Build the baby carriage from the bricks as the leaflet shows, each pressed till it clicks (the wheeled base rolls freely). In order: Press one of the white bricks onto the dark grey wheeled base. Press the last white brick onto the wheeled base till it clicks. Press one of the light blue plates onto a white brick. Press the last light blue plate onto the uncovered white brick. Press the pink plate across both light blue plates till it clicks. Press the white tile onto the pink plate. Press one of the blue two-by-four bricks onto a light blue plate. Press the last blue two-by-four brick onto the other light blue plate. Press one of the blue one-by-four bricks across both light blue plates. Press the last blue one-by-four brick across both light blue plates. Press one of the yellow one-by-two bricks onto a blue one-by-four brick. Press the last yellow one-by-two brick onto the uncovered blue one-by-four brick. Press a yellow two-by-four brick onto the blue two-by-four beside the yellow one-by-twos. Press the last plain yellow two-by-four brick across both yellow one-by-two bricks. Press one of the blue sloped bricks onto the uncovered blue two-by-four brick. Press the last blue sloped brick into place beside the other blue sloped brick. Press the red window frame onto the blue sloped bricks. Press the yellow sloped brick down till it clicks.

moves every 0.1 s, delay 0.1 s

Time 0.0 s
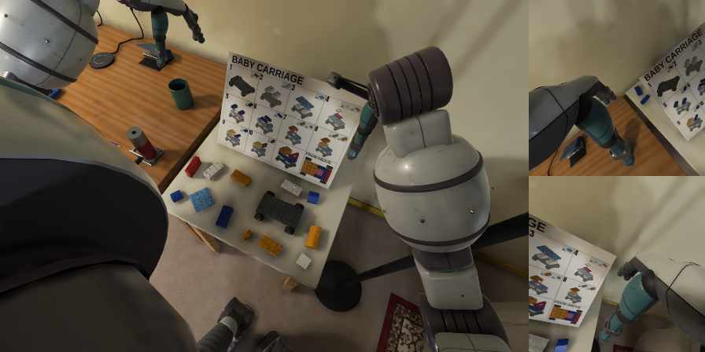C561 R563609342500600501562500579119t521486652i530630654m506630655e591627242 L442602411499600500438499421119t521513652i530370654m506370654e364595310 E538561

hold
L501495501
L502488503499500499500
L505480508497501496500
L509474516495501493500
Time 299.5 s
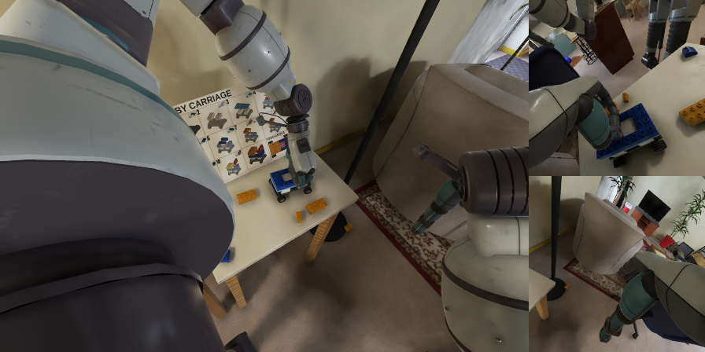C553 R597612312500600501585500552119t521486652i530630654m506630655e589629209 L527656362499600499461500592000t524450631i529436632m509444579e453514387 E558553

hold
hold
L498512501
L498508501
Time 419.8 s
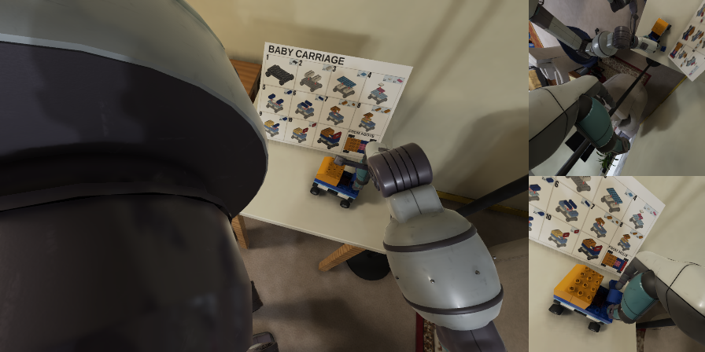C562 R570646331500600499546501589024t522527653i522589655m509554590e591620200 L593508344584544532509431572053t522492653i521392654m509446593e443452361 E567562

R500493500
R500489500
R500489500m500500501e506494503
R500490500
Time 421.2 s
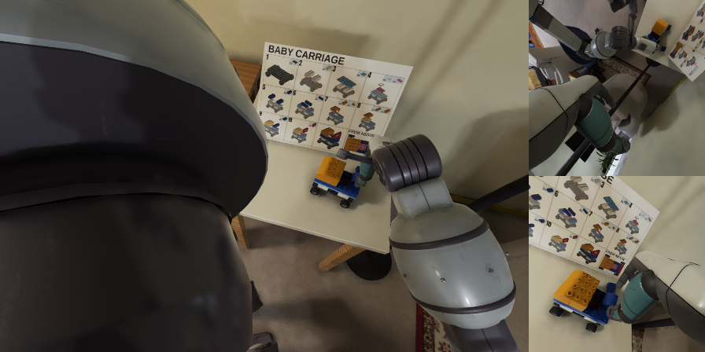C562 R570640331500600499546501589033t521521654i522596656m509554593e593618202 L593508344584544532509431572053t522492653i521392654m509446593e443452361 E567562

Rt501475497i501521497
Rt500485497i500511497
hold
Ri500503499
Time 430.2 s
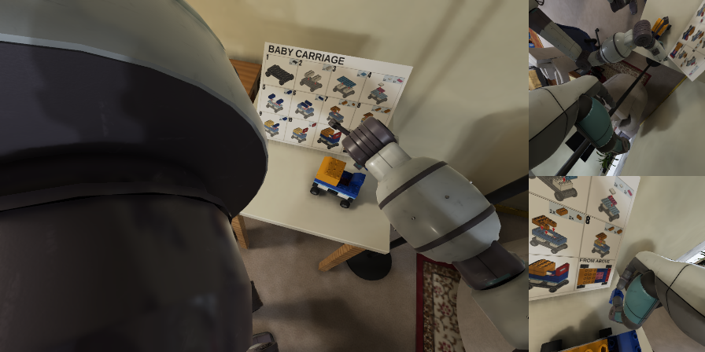C562 R581652348507600504581492558007t524539633i526578636m509555579e604593224 L593508344584544532509431572053t522492653i521392654m509446593e443453362 E567562

R500491499500481501500
R500491498500480501500e516483484
R500491498500480501500e516481485
R500491498500481501500e514482486
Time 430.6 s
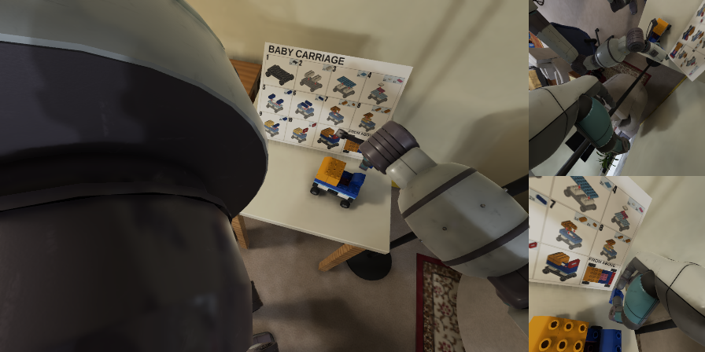C562 R581649347505600505561493579007t524539633i526578636m509555579e611586218 L593508344584544532509431572053t522492653i521392654m509446593e443453362 E567562

R500491498500481501500e513482487
R499491498500481501500e512481488
R500491498500481501500e512479489
R499491498500481501500e511478491
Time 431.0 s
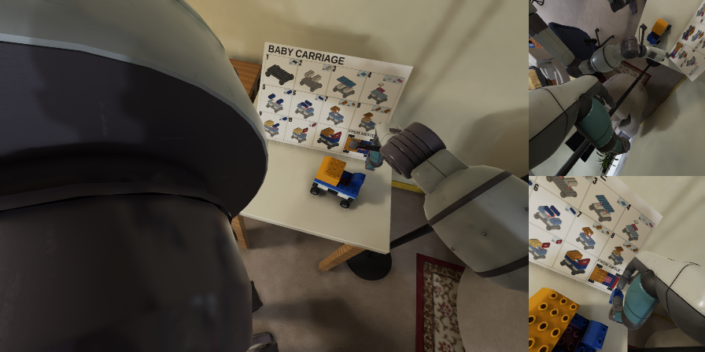C562 R580645346504600506537493593007t524539633i526578636m509555579e616579213 L593508344584544532509431572053t522492653i521392654m509446593e443453362 E567562

R500491498500481501500e511477492
R500491498500480501500e510475494
R500491498500480502500e509474496
R499491497500481502500e508472499
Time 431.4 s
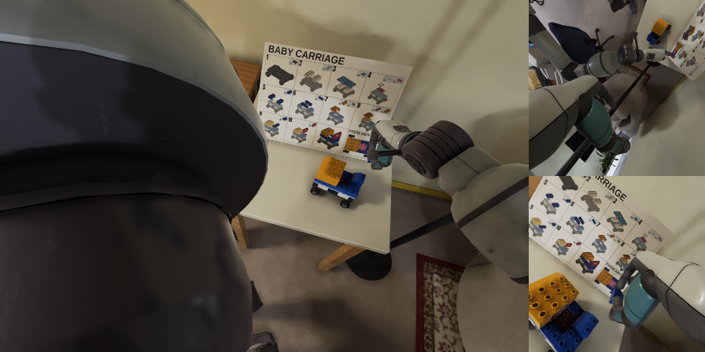C562 R580641345502600507509493599007t524539633i526578636m509555579e621569210 L593508344584544532509431572053t522492653i521392654m509446593e443452362 E567562

R499492496500481501500
R499492497500481501500
R499493497499481501500
R498492497499480501500
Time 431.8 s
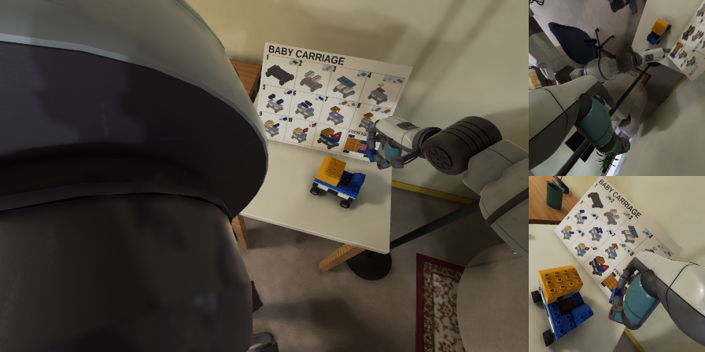C562 R579638344500600507482493598007t524539633i526578636m509555579e624558210 L593509344584544532509431572053t522492653i521392654m509446593e443452362 E567562

R498492496500480501500
R498493496500481501500
R498494495499481501500
R498493495499480501500
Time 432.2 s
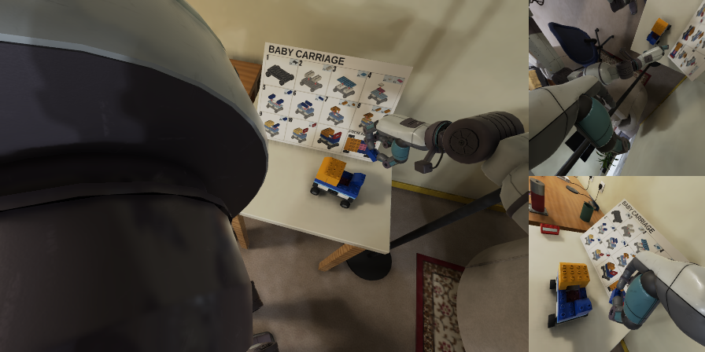C562 R578635342498600507455493589007t524539633i526578636m509555579e624554211 L593509344584544532509431572053t522492653i521392654m509446593e443452361 E567562

R497493495499480500500e497510504
R496494495499480500500e496509507
R497494495500480500500e496508508
R496495495500481501500
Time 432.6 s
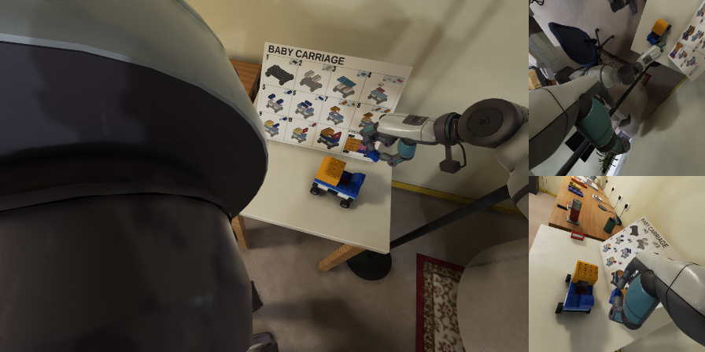C562 R577632340496600505432494573007t524539633i526578636m509555579e623558212 L593508344584544532509431572053t522492653i521392654m509446593e443452361 E567562

R496496494499481500500
R497496494499481500500
R497496493499480500500
R496498493499480500500e495501514
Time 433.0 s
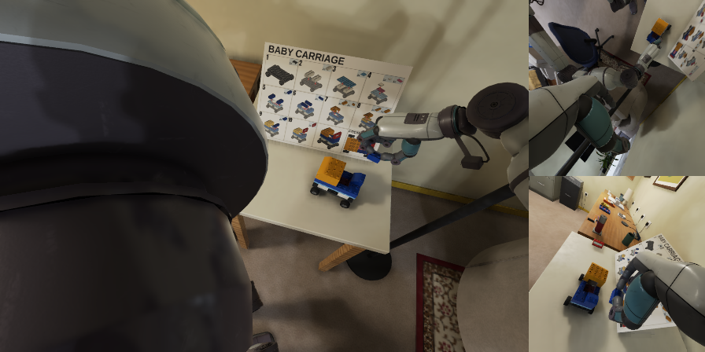C562 R575629338495600504414493551007t524539633i526578636m509555579e621561216 L593508344584544532509431572053t522492653i521392654m509446593e443452361 E567562

R496498493499481500500e495498515
R496498494499481500500e494499516
R495499494499481500500e494500516
R495500493500480500500e494500516
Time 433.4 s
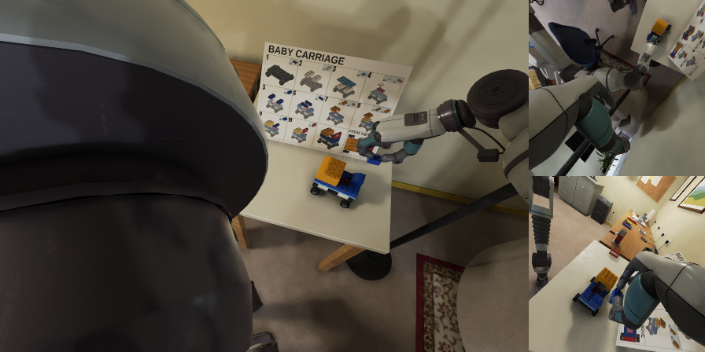C562 R574628335493600502403493525007t524539633i526578636m509555579e619562221 L593508344584544532509431572053t522492653i521392654m509446593e443452361 E567562

R496500493500480500500e494498516
R497500493499481499500
R495502493499481499500
R495502493499481500500
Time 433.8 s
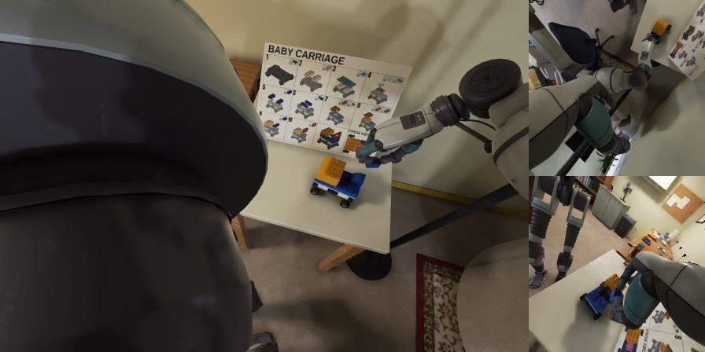C562 R572628331493600501400493497007t524539633i526578636m509555579e616562228 L593508344584544532509431572053t522492653i521392654m509446593e443452361 E567562

R495502493499481500500
R496503494499481499500e492495517
R496503494499480499500e492494517
R496504494500480500500e492496516
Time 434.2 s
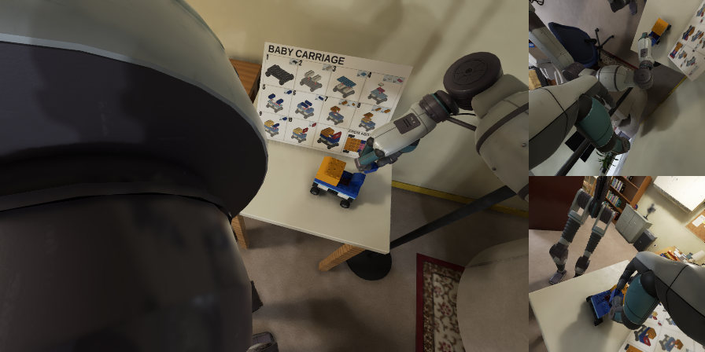C562 R570629328494600499405493469007t524539633i526578636m509555579e613562234 L593508344584544532509431572053t522492653i521392654m509446593e443452361 E567562

R496505494500481500500e493498514
R497504494499481499500
R497505494499481499500
R496505495499481500500
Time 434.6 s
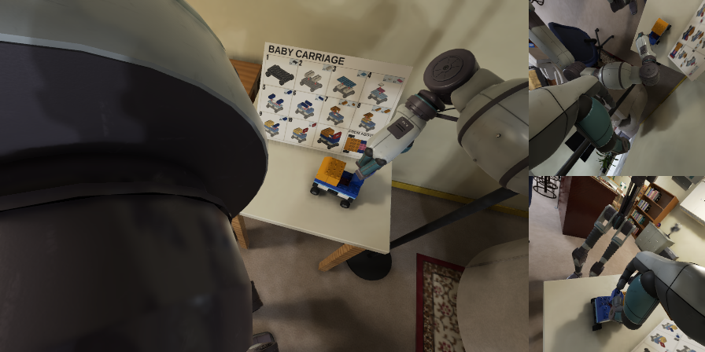C562 R568631326494600497418494444007t524539633i526578636m509555579e610560240 L593508344584544532509431572053t522492653i521392654m509446593e443452361 E567562

R496506495500481500500
R497507495500480499500
R497508495500480499500e490510510
R497509496499481500500e490511509
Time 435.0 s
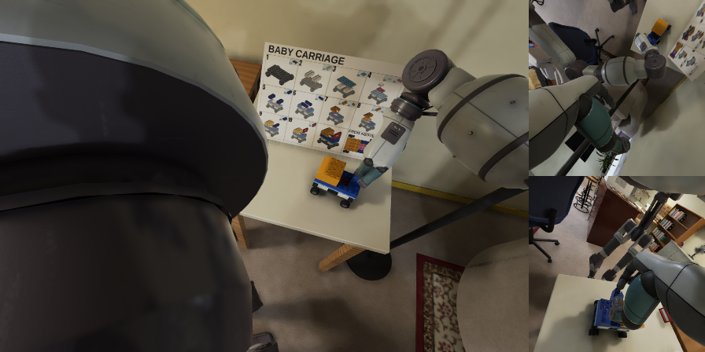C562 R567634323496600496437494423007t524539633i526578636m509555579e607561245 L593508344584544532509431572053t522492653i521392654m509446593e443452361 E567562

R497512497499485500500
R498513498500490499500
R499509499500495499500
hold
